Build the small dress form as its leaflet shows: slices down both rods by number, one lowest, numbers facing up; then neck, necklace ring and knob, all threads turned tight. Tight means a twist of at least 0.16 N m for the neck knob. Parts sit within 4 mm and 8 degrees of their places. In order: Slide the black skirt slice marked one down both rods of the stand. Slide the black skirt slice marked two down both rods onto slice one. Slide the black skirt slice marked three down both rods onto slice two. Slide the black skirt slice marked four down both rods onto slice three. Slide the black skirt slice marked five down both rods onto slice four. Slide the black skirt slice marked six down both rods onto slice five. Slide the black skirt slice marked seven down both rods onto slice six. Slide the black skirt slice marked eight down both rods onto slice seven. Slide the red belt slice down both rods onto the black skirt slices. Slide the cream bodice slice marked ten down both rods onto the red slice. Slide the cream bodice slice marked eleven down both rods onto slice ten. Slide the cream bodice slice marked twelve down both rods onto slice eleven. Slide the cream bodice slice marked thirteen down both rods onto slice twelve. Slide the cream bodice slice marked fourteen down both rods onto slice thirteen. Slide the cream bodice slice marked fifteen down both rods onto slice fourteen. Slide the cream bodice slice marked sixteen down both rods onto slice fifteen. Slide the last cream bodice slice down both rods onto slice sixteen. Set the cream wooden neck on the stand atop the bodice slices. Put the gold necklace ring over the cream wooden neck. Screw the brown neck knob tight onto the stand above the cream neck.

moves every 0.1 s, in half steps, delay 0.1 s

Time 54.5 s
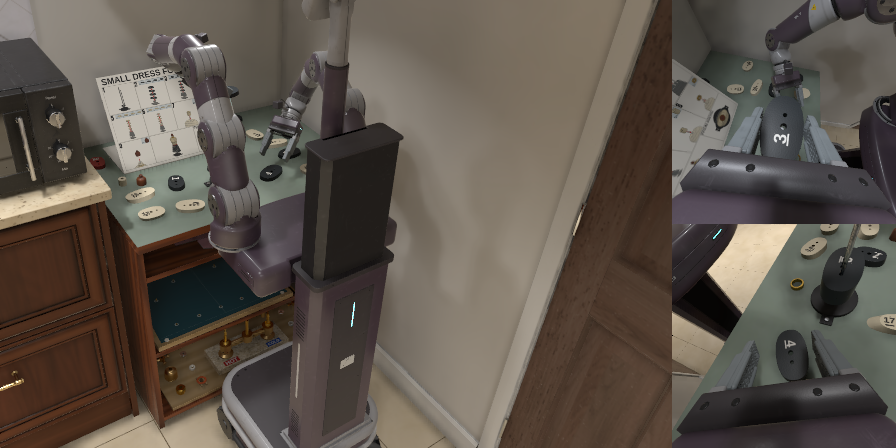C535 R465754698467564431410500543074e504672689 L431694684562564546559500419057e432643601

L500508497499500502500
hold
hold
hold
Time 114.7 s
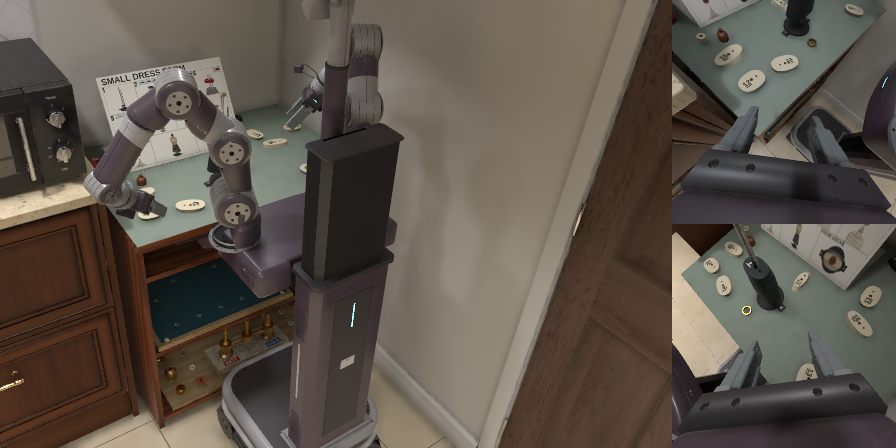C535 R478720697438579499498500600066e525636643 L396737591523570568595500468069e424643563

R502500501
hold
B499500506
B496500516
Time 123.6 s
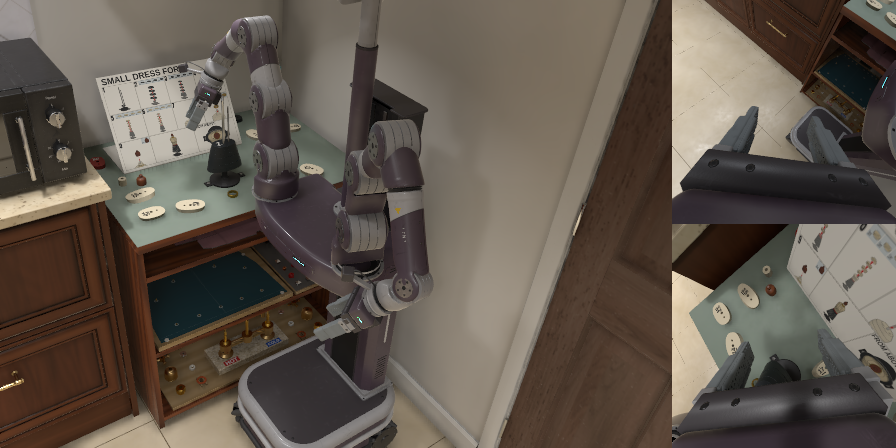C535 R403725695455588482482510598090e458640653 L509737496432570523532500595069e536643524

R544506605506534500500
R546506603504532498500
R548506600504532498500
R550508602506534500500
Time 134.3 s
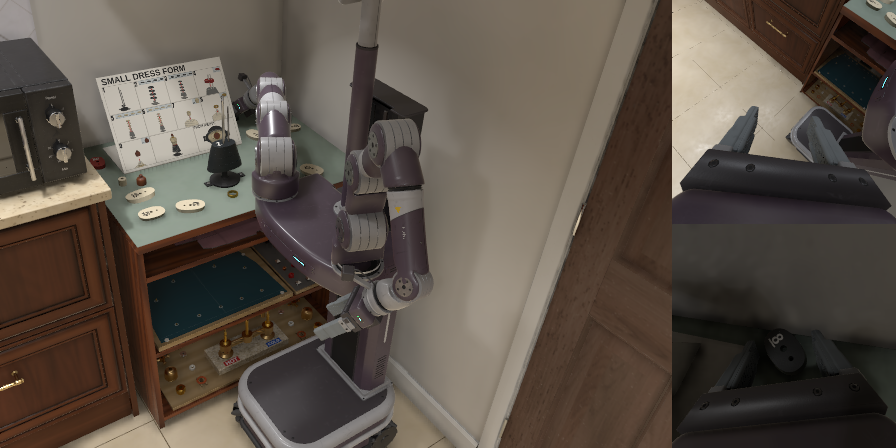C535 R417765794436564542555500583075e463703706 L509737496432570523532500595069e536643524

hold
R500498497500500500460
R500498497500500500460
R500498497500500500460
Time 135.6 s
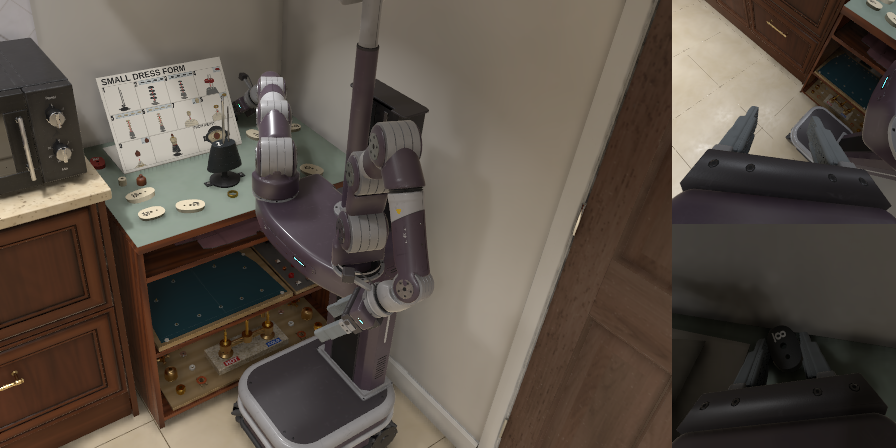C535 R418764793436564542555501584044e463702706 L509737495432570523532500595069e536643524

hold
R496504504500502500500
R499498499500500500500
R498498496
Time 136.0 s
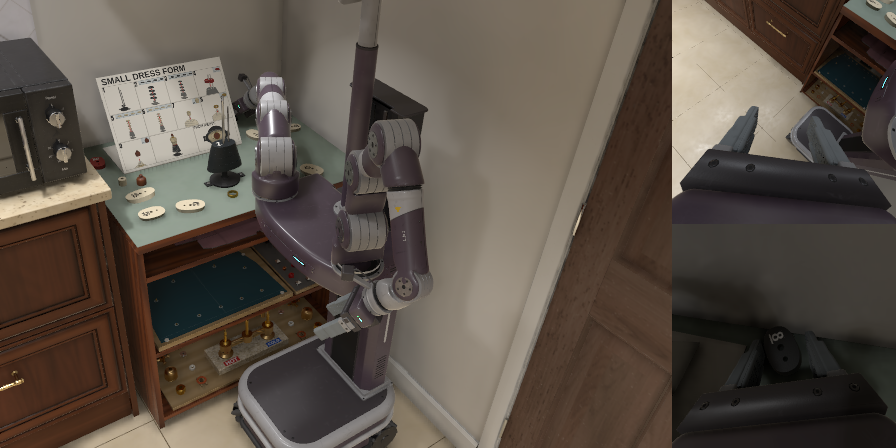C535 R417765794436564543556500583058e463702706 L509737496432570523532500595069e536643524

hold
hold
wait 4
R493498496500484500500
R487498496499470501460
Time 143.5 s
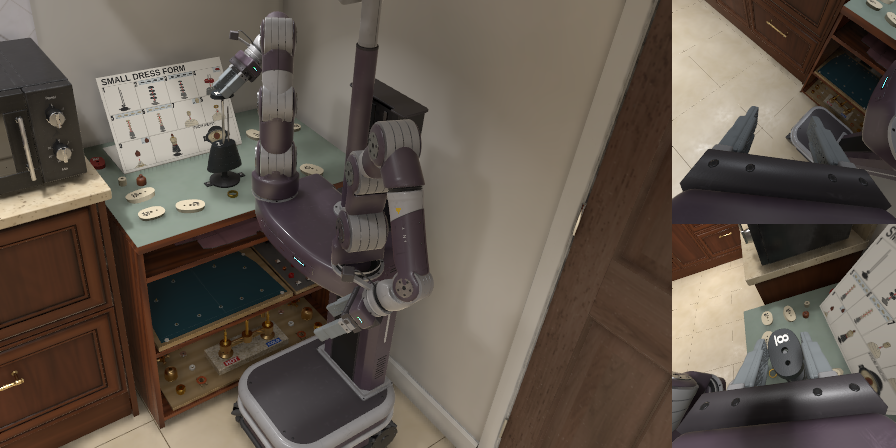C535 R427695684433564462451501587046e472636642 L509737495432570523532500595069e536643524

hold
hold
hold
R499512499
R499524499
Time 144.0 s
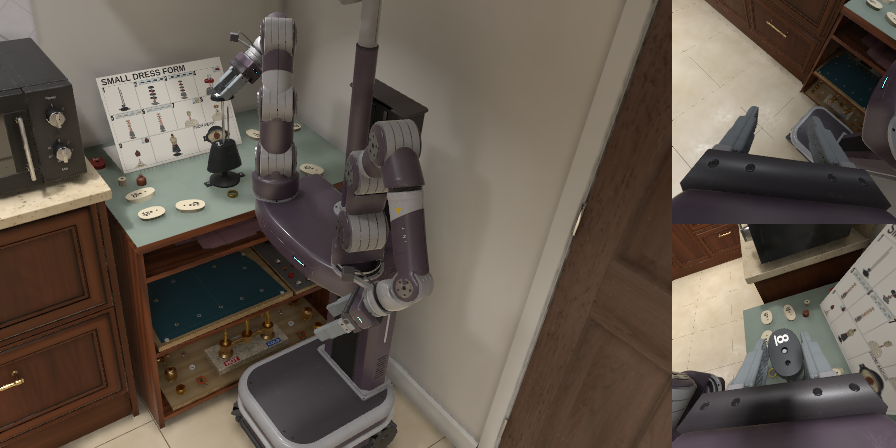C535 R427696684434564462451501587046e472636642 L509737496432570523532500595069e536643524

R500534500
R500540500
R499550499
R499558499501500501500
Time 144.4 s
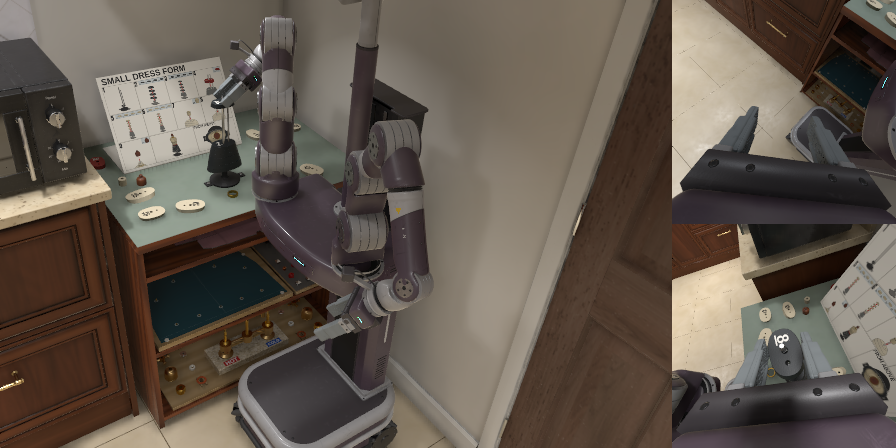C535 R427703684433564462451500587046e471637644 L509737496432570523532500595069e536643524

R499570499
R500578500
R500580500
R499578499
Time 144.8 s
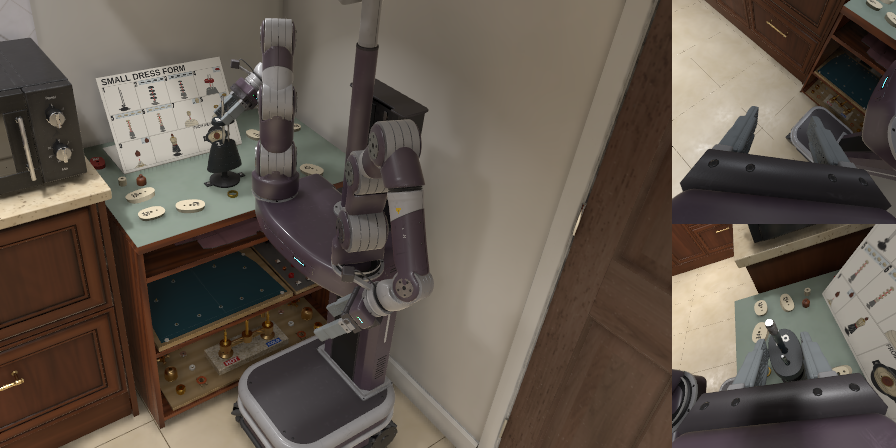C535 R427718684433563462450500587046e471640652 L509737496432570523532500595069e536643524

R499560499
R500540497
R501522499
R500510500500500500517
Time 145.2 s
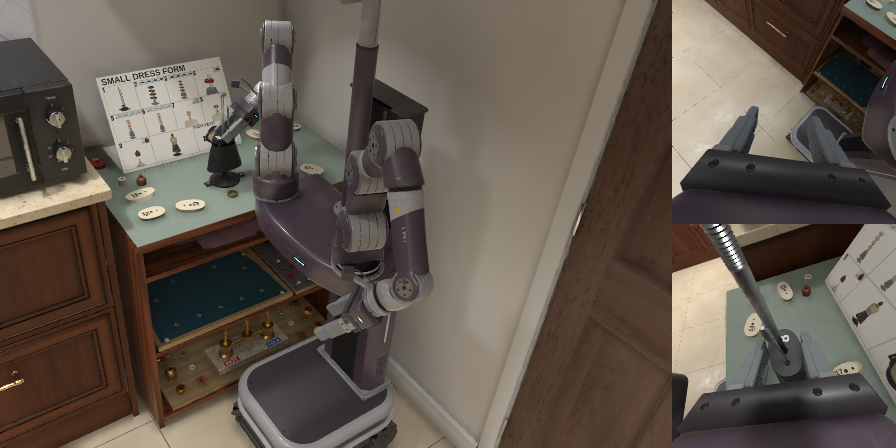C535 R427731684433564462450500587046e470644660 L509737496432570523532500595069e536643524

hold
R499500499
hold
hold
hold
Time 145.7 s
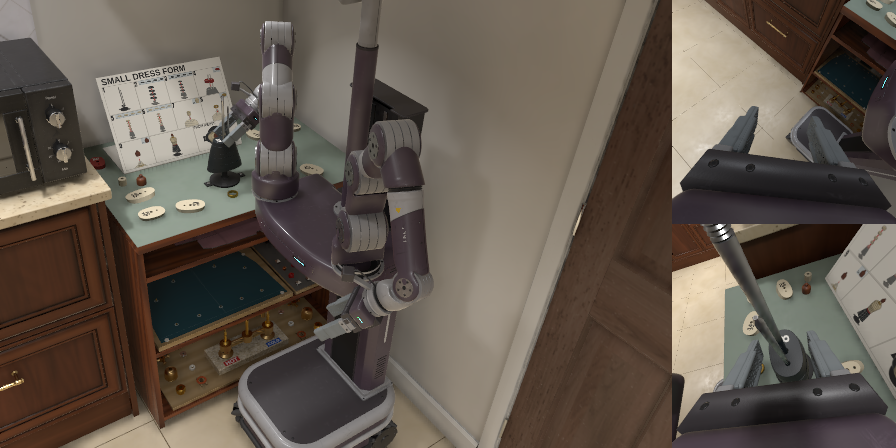C535 R427733684433564462450500587063e470645661 L509737496432570523532500595069e536643524

R513486507
R525470515
R517452511500502497500
R499440501501506496500
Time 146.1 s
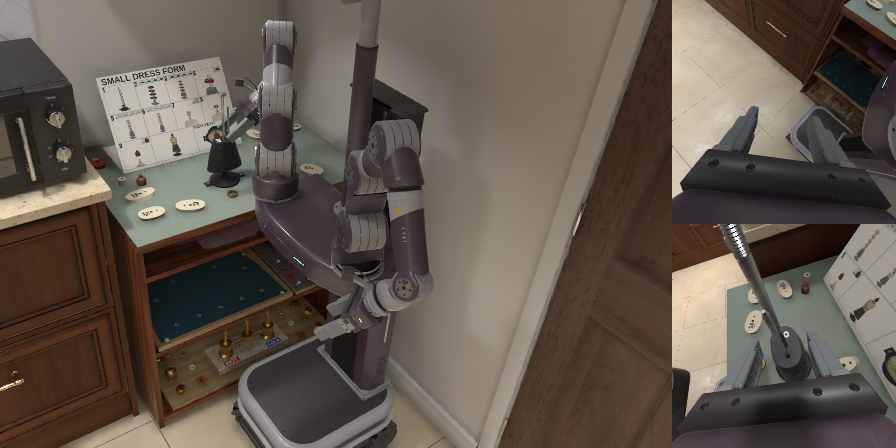C535 R430728686433564462451500587063e471644660 L509737496432570523532500595069e536643524

R471428487503514497500
R450416478503520497500
R436414478503524500500
R427418487504528501500
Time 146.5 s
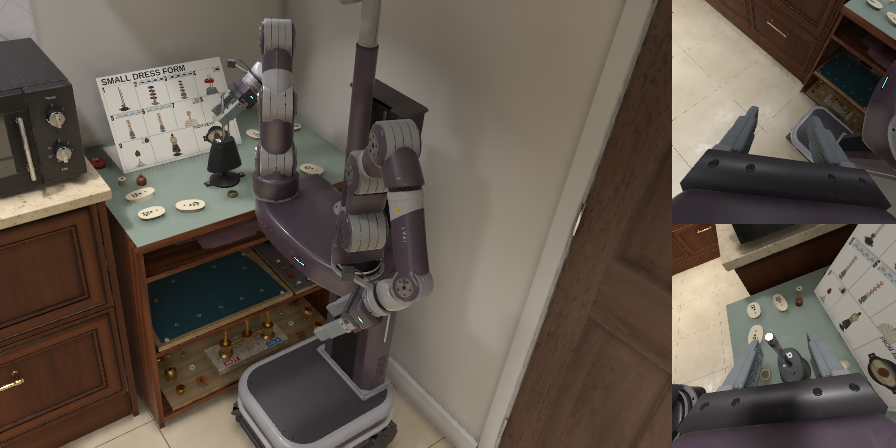C535 R423712683431566471461499592063e471638645 L509737496432570523532500595069e536643524

R418432500504532504500
R404446512503536508500e504486460 Le500502500
R396472517502536510500
R392498522502538510460
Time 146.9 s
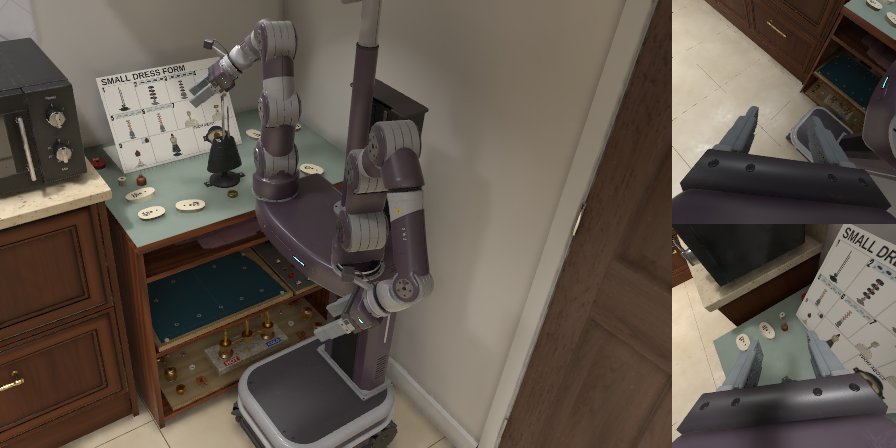C535 R404699683424564490484496599063e472635631 L509737495432570523532500595069e536643524

R392518522500538508460
R395530522502538507460
R397536519500538506467
R399538517500540503500
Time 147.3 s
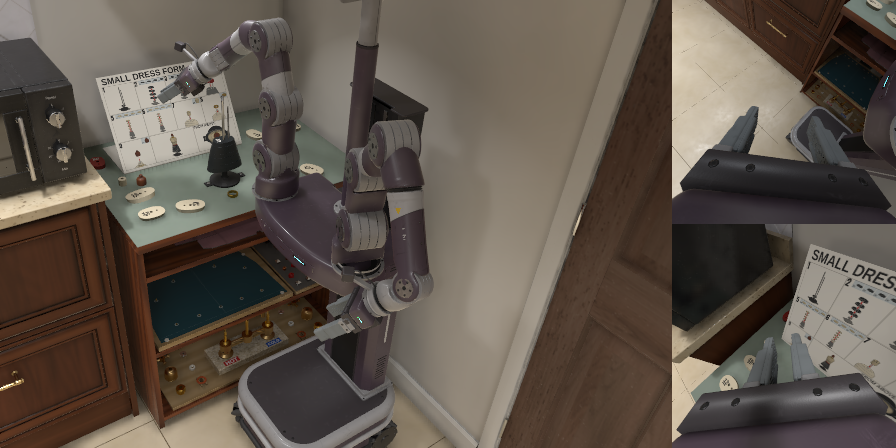C535 R381703687421560511511496599023e468635634 L509737495432570523532500595069e536643524

R401538514500540500500
R403536513499540499500
R404534512497538497500
R408532510497538494500
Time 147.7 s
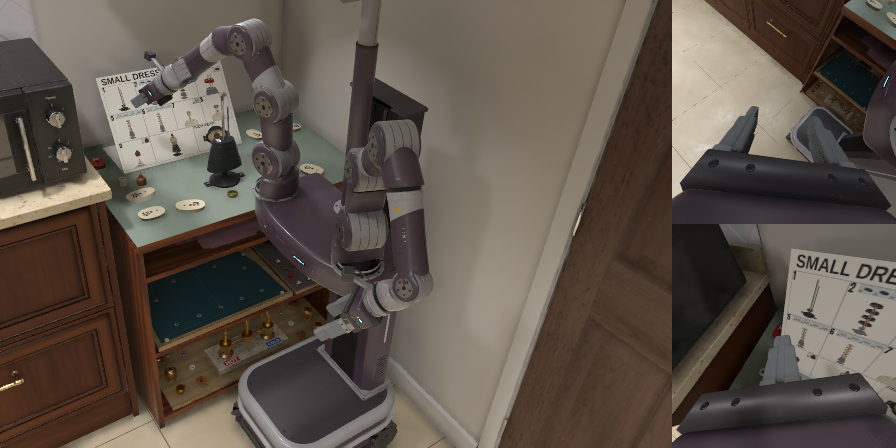C535 R360711690427561532539498592000e454639640 L509737495432570523532500595069e536643524

R410530511496538493500
R411530513494538492500
R416534517491536489500
R423536518490534488500
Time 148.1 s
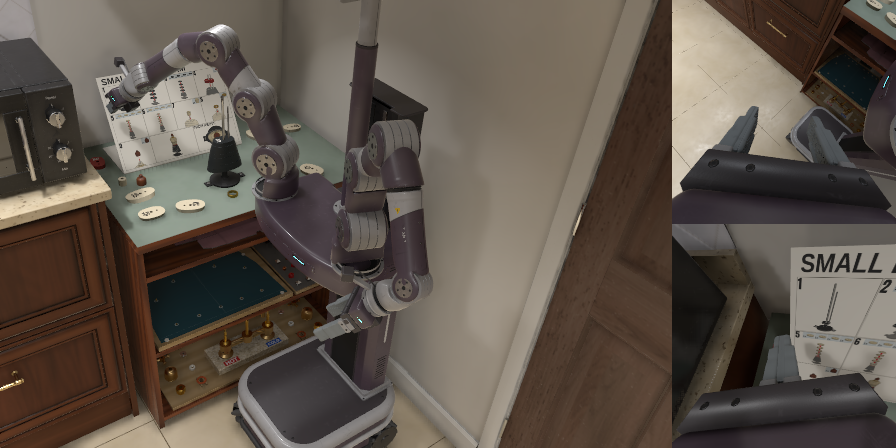C535 R341718692442567546562500578000e434646643 L508737495432570523532500595069e536643524

R448532514491524492500
R472526512496514496500
R486536517497510497500
R491548519497508497500
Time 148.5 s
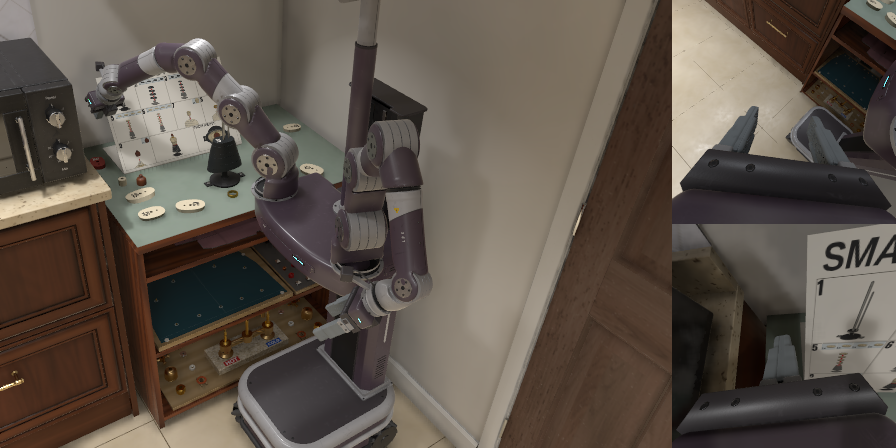C535 R331725695454573550574500567000e419656646 L508737495432570523532500595069e536643524

R495536511
R499512504500502500500
hold
hold
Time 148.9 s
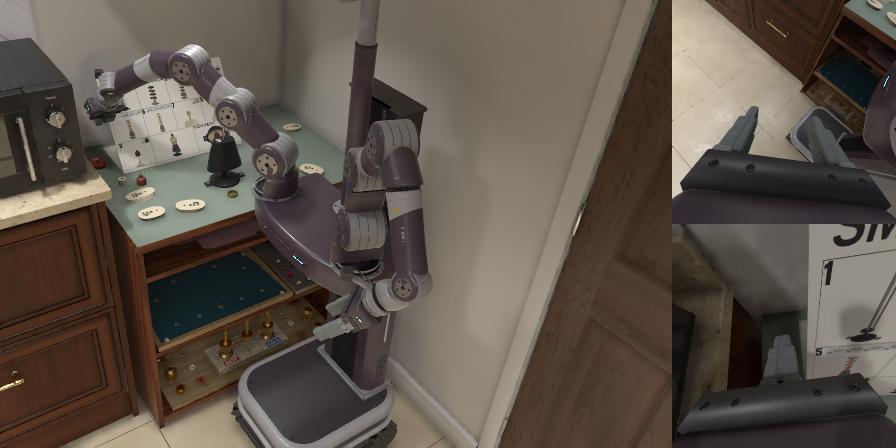C535 R330731698457574551576500565000e415661648 L508737496432570523532500595069e536643524

hold
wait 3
R503496500
hold
R503498500
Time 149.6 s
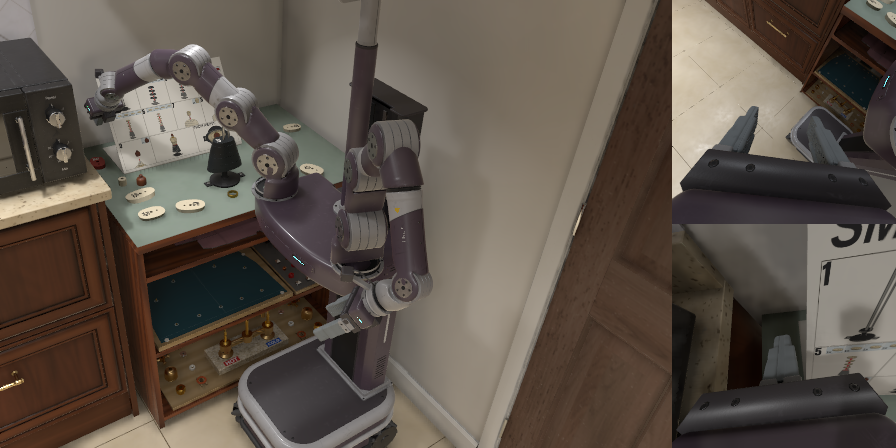C535 R330731698456574551576500565000e415661648 L508737496432570523532500595069e536643524

R503498500
R503498500
R504498501
R509498505
R516498509
R519498512
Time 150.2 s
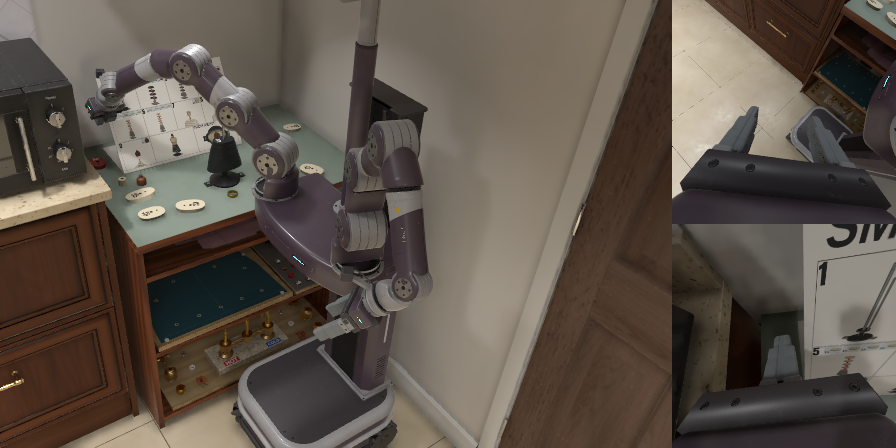C535 R331731698456574551576500565000e416661648 L508737495432570523532500595069e536643524

R519498512
R519498512
R517496511
R514496508
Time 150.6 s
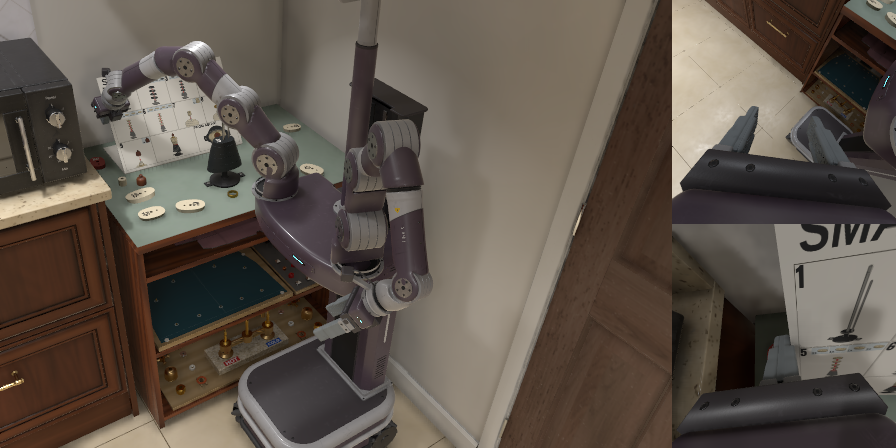C535 R334731701456574551576500565000e418659649 L508737496432570523532500595069e536643524

R511498505
hold
hold
hold
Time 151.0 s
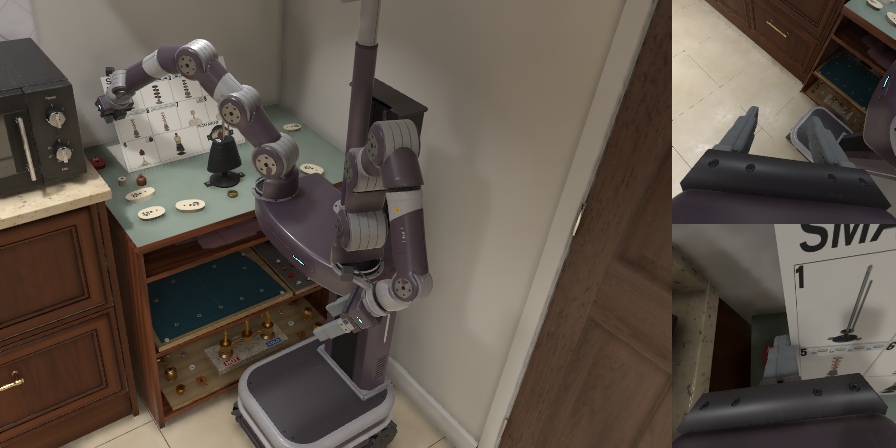C535 R336731702456574551576500565000e419658649 L508737496432570523532500595069e536643524

R487498488
R469500474
R460510457500506500500
R463526452499514501540
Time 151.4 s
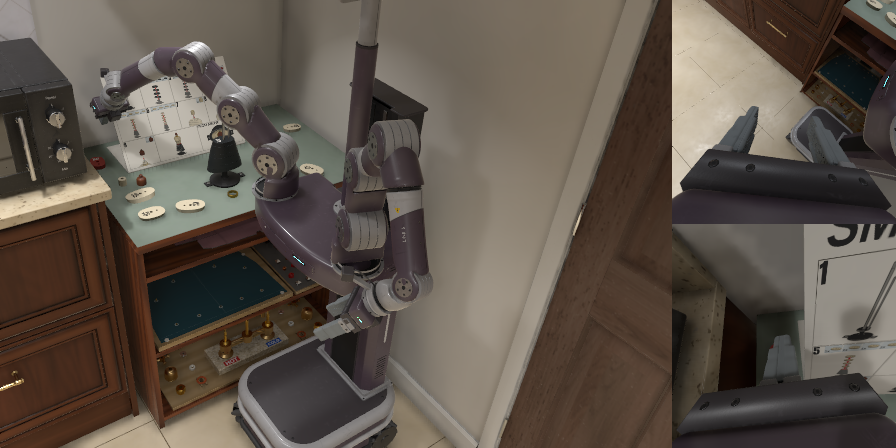C535 R332731699457574551577500564000e417660648 L508737496432570523532500595069e536643524

R476552467500520503540
R491570486501522501540
R497558500501514499524
R497540506
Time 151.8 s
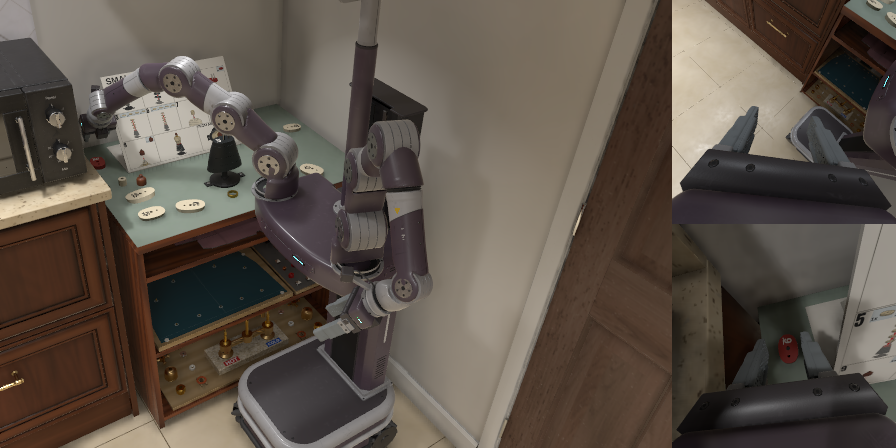C535 R328744693464574557585500553060e409668645 L508737495432570523532500595069e536643524

R496542507
R496550507500500500500
R497536503
hold
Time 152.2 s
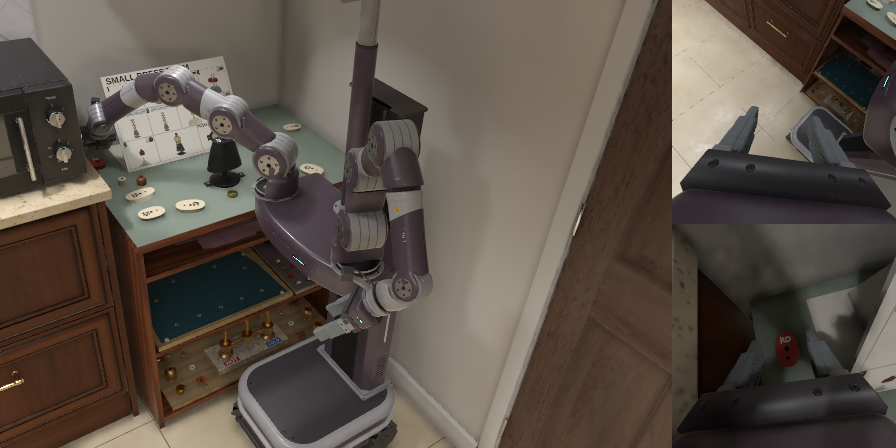C535 R326753694466575557585500552061e405676646 L508737496432570523532500595069e536643524

R503498500
hold
hold
hold
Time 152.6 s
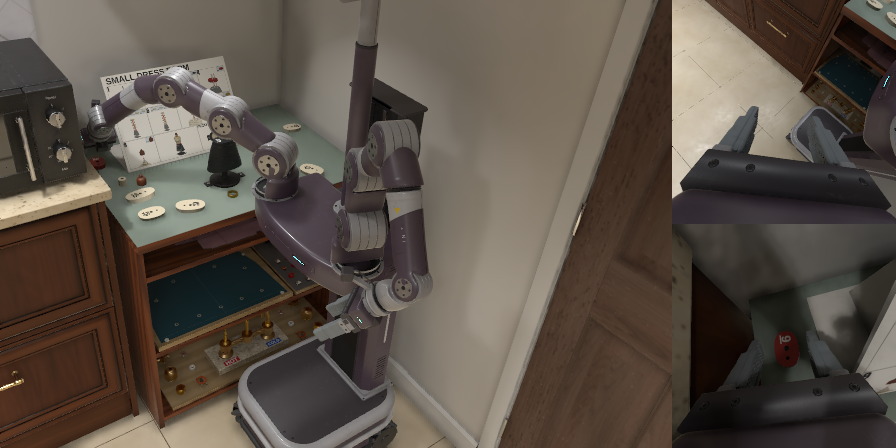C535 R326754694465574557585500552061e404677646 L508737495432570523532500595069e536643524

R499516504
R496534510500502500500
R498544511
R497542509
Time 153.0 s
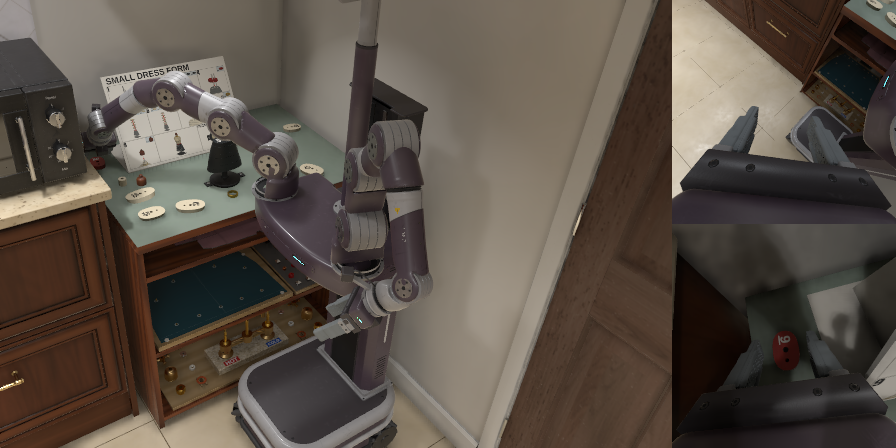C535 R325759696466575557586500551061e403680647 L508737495432570523532500595069e536643524

R499532504
R501522501
R501508501
hold
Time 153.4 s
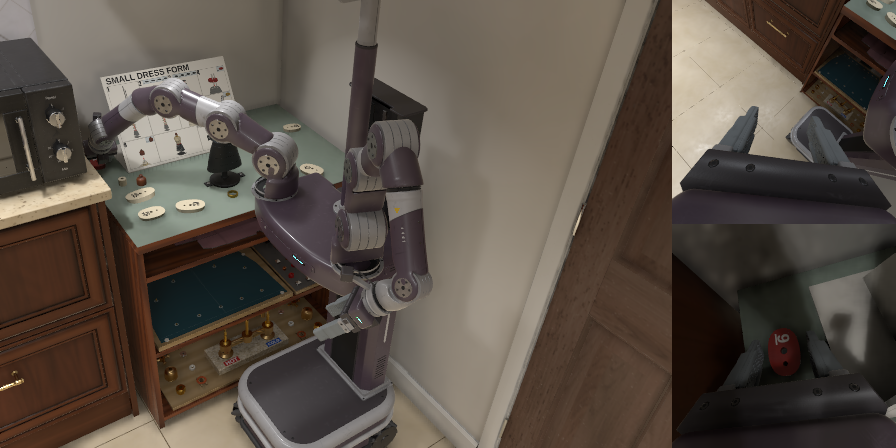C535 R325766697466575557586500551061e401685648 L508737496432570523532500595069e536643524

R503498500501502501460
R501498499500502500460
R503498500500500500460
R503498500500500500490
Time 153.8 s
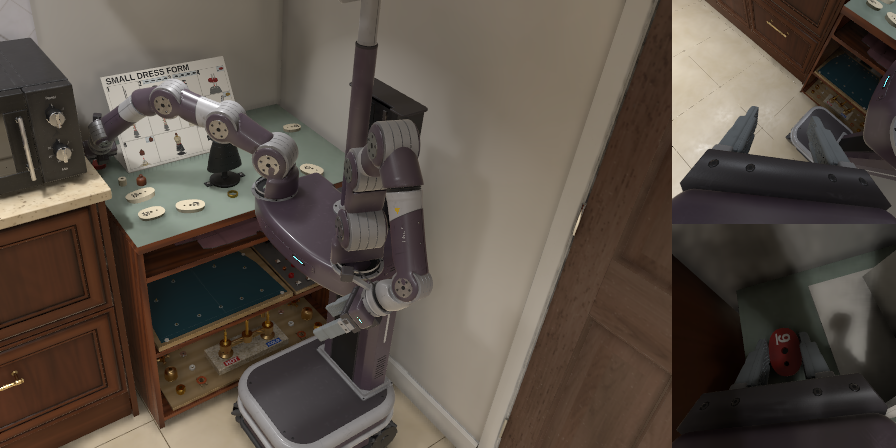C535 R325766697466574558586500551043e401686648 L508737495432570523532500595069e536643524

R503498500500500500490
R500498500500500500490
hold
hold
R503498500
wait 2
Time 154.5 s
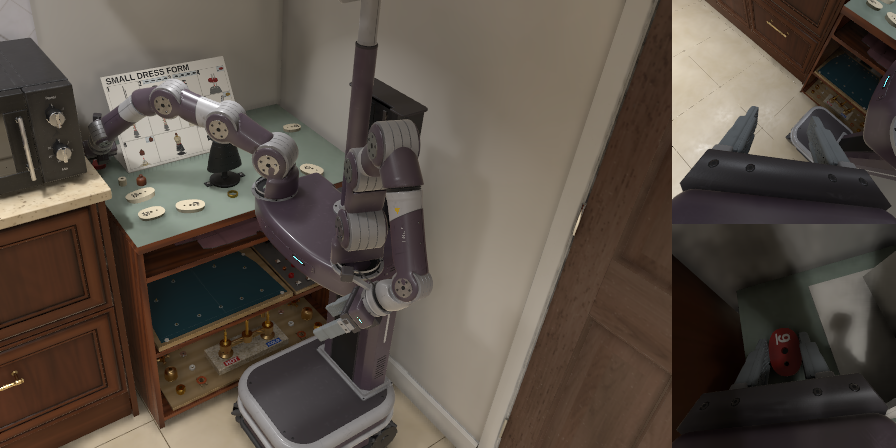C535 R325766697466574558586500551042e401686648 L508737496432570523532500595069e536643524

hold
R503478500
R504456498500498500500
R512434490499490501500
R522424479499482504500
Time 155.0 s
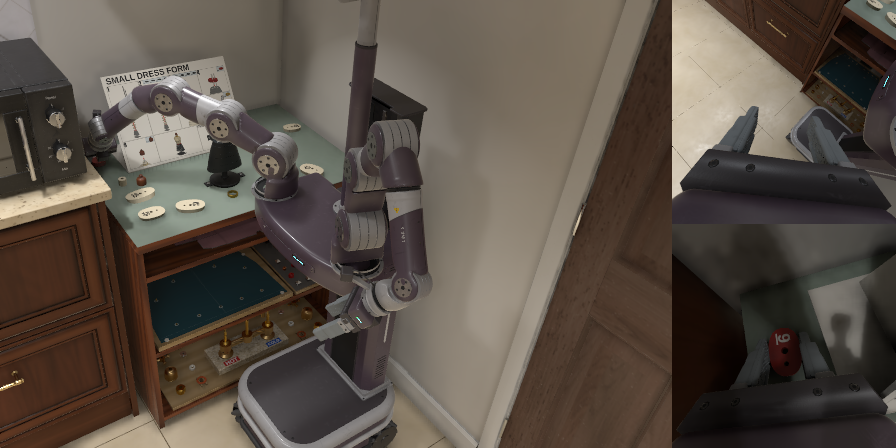C535 R325762697466574558586500551042e402683647 L508737496432570523532500595069e536643524

R531418466499474504500
R538418459499468504500
R547424465499464504500
R554434474499464504500
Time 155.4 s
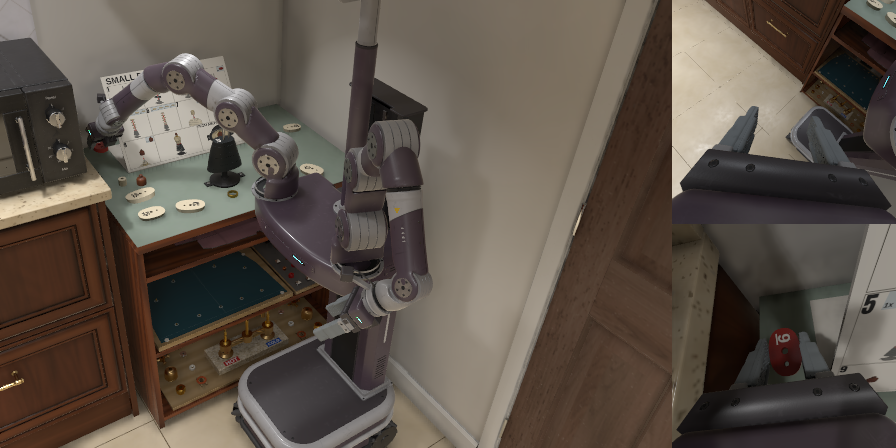C535 R331745691453573550575503566042e413664645 L508737496432570523532500595069e536643524

R562442484499462504500
R565448489499464501500
R556458493499470501500
R545470496500476503500
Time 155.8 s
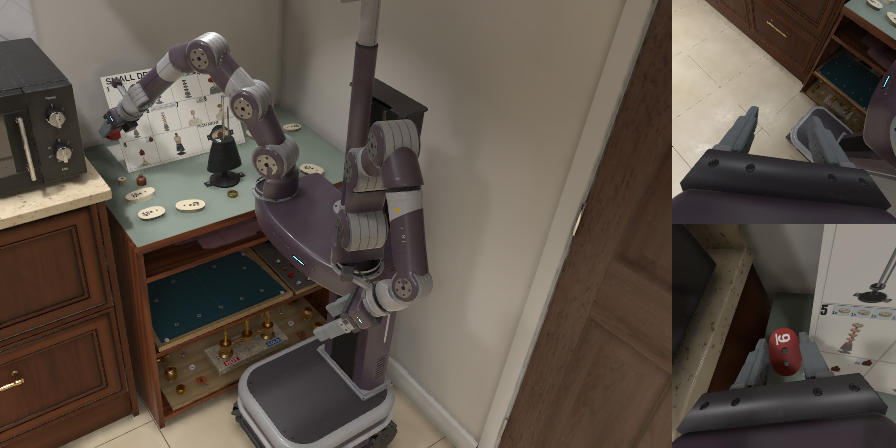C535 R343732687439571536555504584042e429650645 L508737496432570523532500595069e536643524

R538480497501480501500
R538478497500482500500
R552468500500476500500
R571460501499466501500
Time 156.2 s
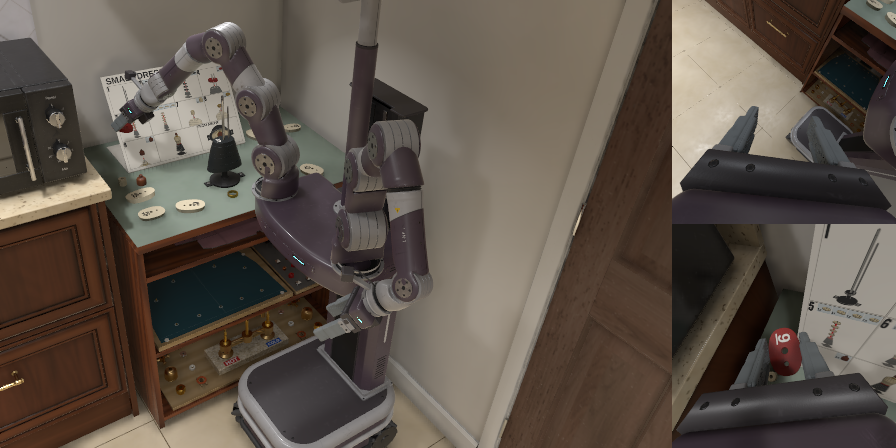C535 R352726687433570527541504591042e439643646 L508737495432570523532500595069e536643524

R582452500499462501500
R586452499500462500500
R586452496501462499500
R588448497501462499500
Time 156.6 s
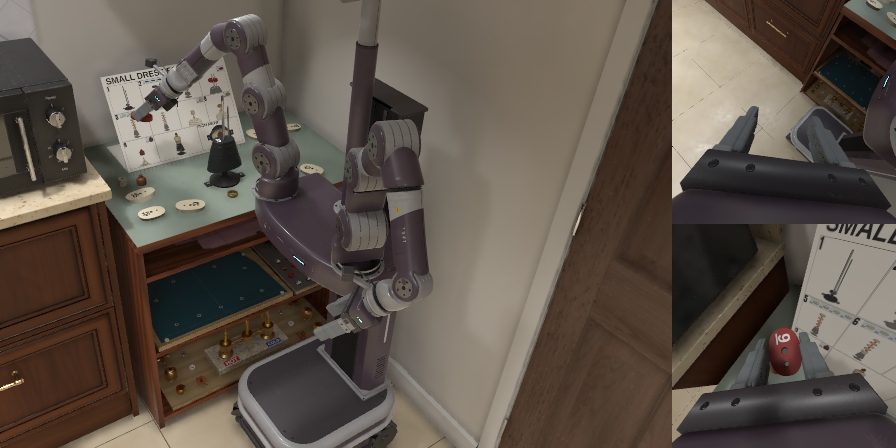C535 R368716687428568510516503599042e453637645 L509737496432570523532500595069e536643524

R589446499501462499500
R592446496501462499500
R592446496501462496500
R593446494501462496500
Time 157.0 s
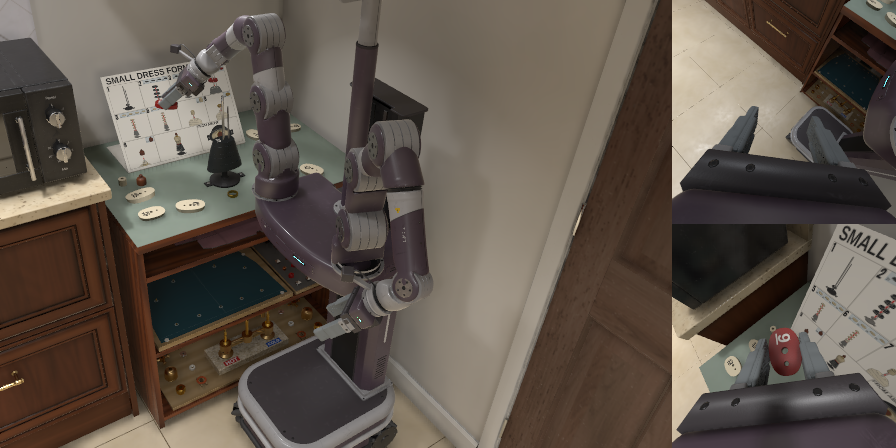C535 R387705686428569492489500599042e464634641 L509737496432570523532500595069e536643524

R596446494501462496500
R597448495500462494500
R599454494501462493500
R597460493501462493500
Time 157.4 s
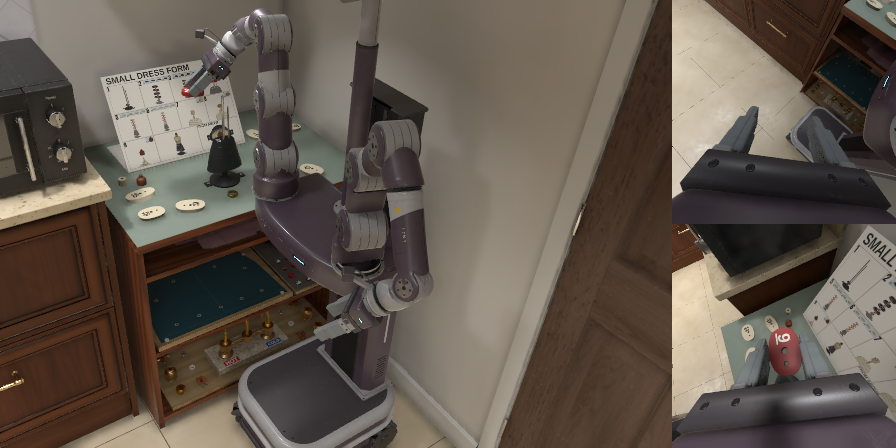C535 R408694685434571475463499593042e469634638 L509737495432570523532500595069e536643524

R575474493500472494500
R545492496498482496500
R530516498500486497500
R524534498500490497500
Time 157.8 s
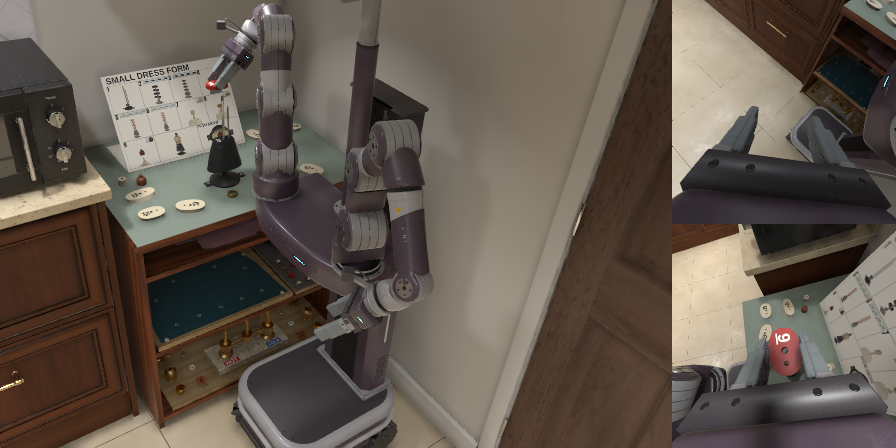C535 R424688684443574463445499584042e470634640 L509737496432570523532500595069e536643524

R516528498499494499500
hold
hold
hold
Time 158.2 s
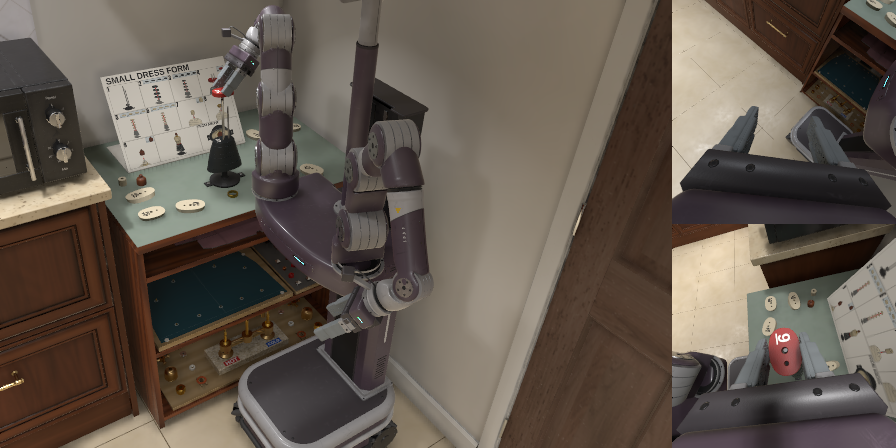C535 R428694684446574460441500581042e470634642 L509737496432570523532500595069e536643524

hold
hold
hold
R497500500
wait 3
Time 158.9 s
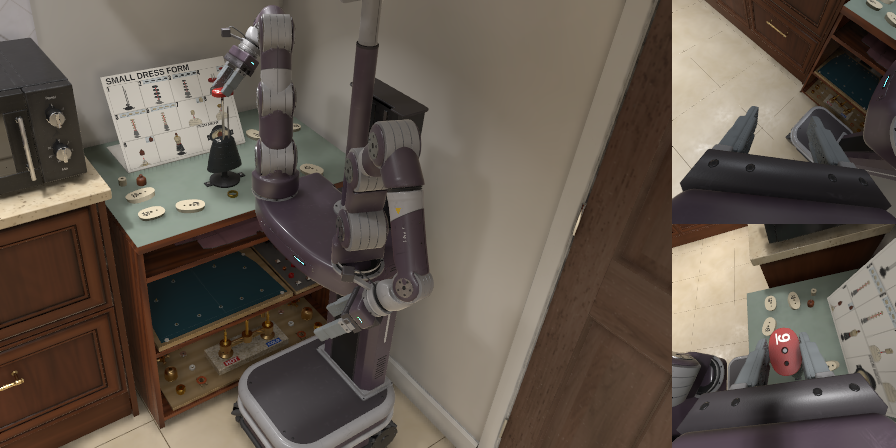C535 R427694684446574460441500581042e470634642 L509737496432570523532500595069e536643524

R497500497
R496502496
R497504497
R499506499
R499512499
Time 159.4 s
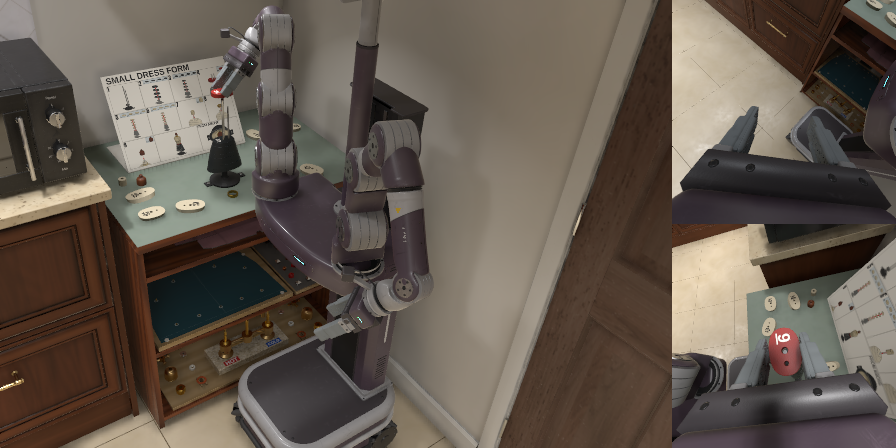C535 R427694683446574460441500581042e470634642 L509737496432570523532500595069e536643524

R499514499501502499500
R500512500
hold
hold
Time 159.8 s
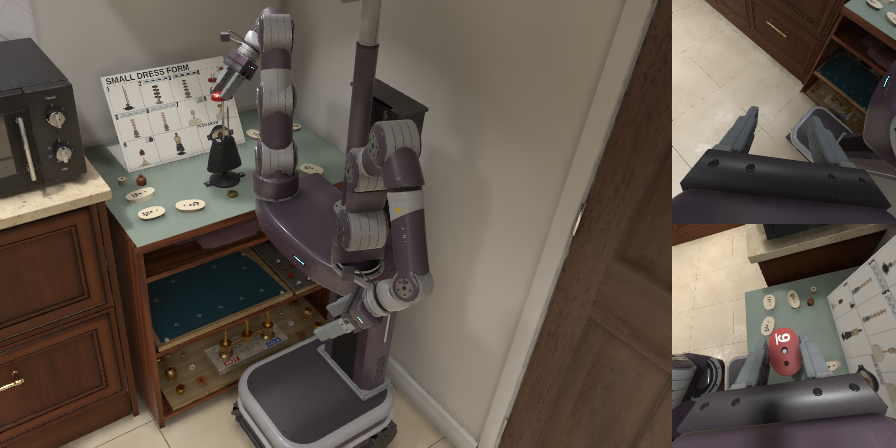C535 R427697683446575461442500581042e470634642 L509737496432570523532500595069e536643524

R499498499
R499500499
R499512499
R500524500
R500534500
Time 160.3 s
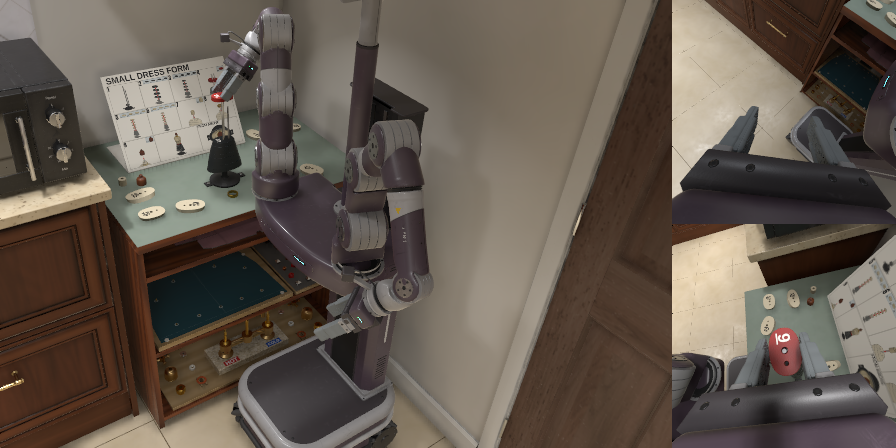C535 R427698683446575461442500581042e470634642 L509737496432570523532500595069e536643524

R499540499
R499548499
R499558499
R499564499500500500500
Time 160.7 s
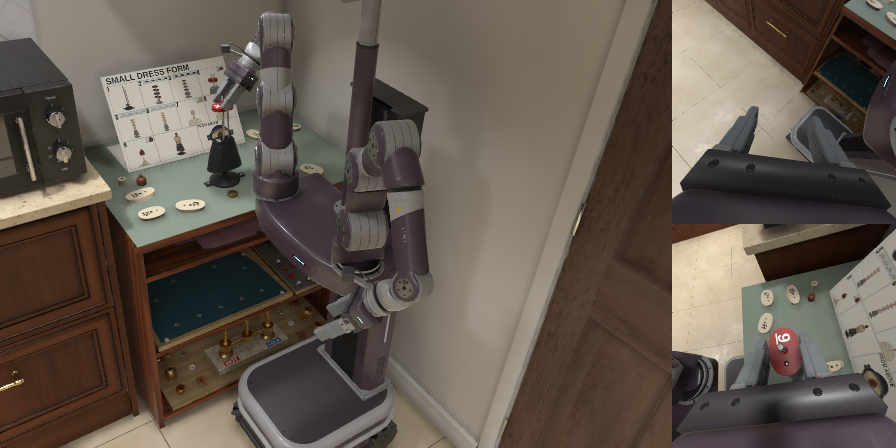C535 R427707683446574461442500581042e470635645 L509737496432570523532500595069e536643524

R499566499
R500568497
R499566499
R497554497
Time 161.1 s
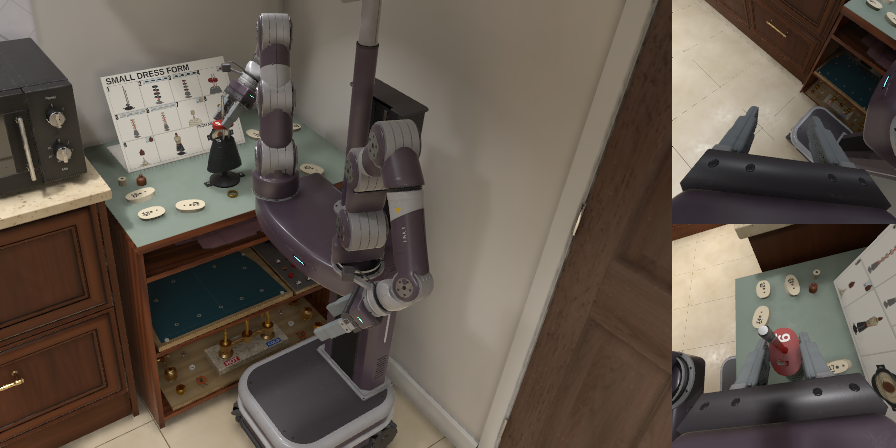C535 R427721684446574461441500581042e468637653 L509737496432570523532500595069e536643524

R497536497
R498520496
R498510496501500501517
R497504497
